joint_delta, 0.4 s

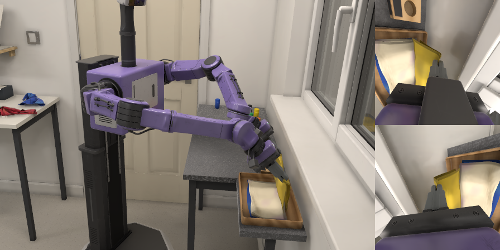R joints 98 34 71 70 -87 -42 -53, 758 -178 955, 68 23 -70, -66 -22 -72, 2. L joints 106 -2 59 63 48 78 -19, 696 5 956, 68 23 -69, 66 22 72, 2. Torso joints 716. Base. Camera 909 -1235 1515, -40 85 -36, 90 43 2

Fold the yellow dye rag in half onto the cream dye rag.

R471464514426527536425498 L474472491435493488495499 B500500500
